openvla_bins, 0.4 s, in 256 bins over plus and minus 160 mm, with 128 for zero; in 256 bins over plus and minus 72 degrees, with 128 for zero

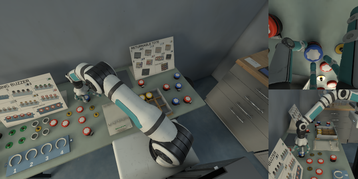R -391 59 990, 0 57 82, -30 78 -55, 61, tips 0 -38 146, 113 -37 129, 22 31 146, -23 31 147, -110 -35 132. Base. Camera 1687, 0 -58 -82

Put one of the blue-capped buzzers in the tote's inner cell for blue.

128 128 128 128 128 128 77 128 132 128 127 128 129 126 125 127 129 127 128 130 128 129 128 128 128
